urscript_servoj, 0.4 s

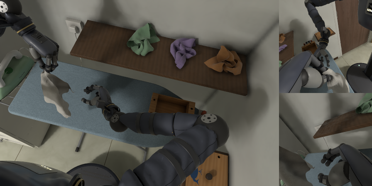R joints 86 44 -126 126 151 37 2, 438 4 1106, 0 89 -46, 100 0 0, 25, tips 15 26 124, 23 67 126, 7 67 125, -10 41 66, -22 39 59. L joints 67 35 -44 96 111 -103 -24, 434 120 1253, -34 3 -94, 9 100 0, 0, tips 14 -42 125, 19 -52 126, 6 -46 124, -10 -43 56, -22 -41 51. Torso joints 868. Base. Camera 120 -253 1833, 47 5 -88, 22 -97 7
servoj([1.5037, 0.7706, -2.2068, 2.2050, 2.6316, 0.6538, 0.0368]) # right
rq_move(187) # right
set_thumb([0.015, 0.026, 0.124]) # right
set_index([0.023, 0.067, 0.126]) # right
set_middle([0.007, 0.067, 0.125]) # right
set_ring([-0.010, 0.041, 0.066]) # right
set_little([-0.022, 0.039, 0.059]) # right
servoj([1.1610, 0.6046, -0.7613, 1.6805, 1.9372, -1.8006, -0.4180]) # left
rq_move(255) # left
set_thumb([0.014, -0.042, 0.125]) # left
set_index([0.019, -0.052, 0.126]) # left
set_middle([0.006, -0.046, 0.124]) # left
set_ring([-0.010, -0.043, 0.056]) # left
set_little([-0.022, -0.041, 0.051]) # left
set_torso([0.868])
set_base([0.000, 0.000, 0.0000])

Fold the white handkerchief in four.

servoj([1.4365, 0.6043, -2.1423, 2.1480, 2.7190, 0.8341, 0.0351]) # right
set_little([-0.021, 0.039, 0.059]) # right
rq_move(254) # left
set_thumb([0.018, -0.067, 0.114]) # left
set_index([0.020, -0.037, 0.120]) # left
set_middle([0.005, -0.037, 0.119]) # left
set_little([-0.021, -0.041, 0.051]) # left
set_base([0.000, 0.000, -0.0003])
